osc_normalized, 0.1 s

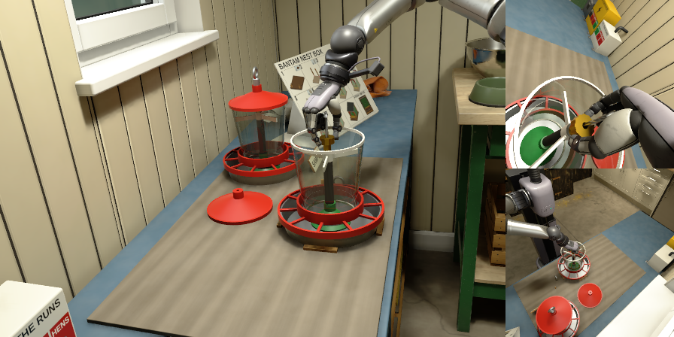R 454 -28 214, -14 5 -99, 68 73 -6, 18, tips 13 18 104, 13 61 105, 5 37 62, -8 34 55. Base. Camera 256 930 569, 33 -86 -39, -94 -32 -10

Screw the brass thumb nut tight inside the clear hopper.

[-0.002, -0.003, -0.002, 0.001, 0.001, -0.201, 0.67, 0.000, 0.000, 0.000, 0.000, 0.000, 0.000, 0.000, 0.000, 0.000, 0.000, 0.000, 0.000, 0.000, 0.000, 0.000]
